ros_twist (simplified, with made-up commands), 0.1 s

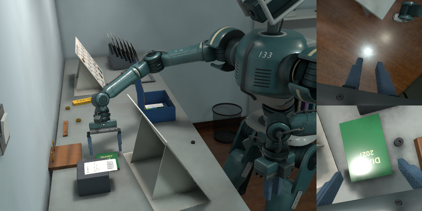R 583 -330 34, 14 36 -92, 94 -34 1, 106. L 355 336 140, -1 0 -100, -100 -1 1, 26. Base. Camera 1042 893 786, -46 -79 -40, -85 52 -4

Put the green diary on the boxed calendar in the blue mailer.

right_twist: {linear: {x: 0.000, y: -0.009, z: -0.041}, angular: {x: 0.00, y: 0.00, z: 0.00}}
right_gripper: {position: 0.106}
left_twist: {linear: {x: 0.000, y: 0.000, z: 0.000}, angular: {x: 0.00, y: 0.00, z: 0.00}}
left_gripper: {position: 0.026}
cmd_vel: {linear: {x: 0.000, y: 0.000}, angular: {z: 0.00}}
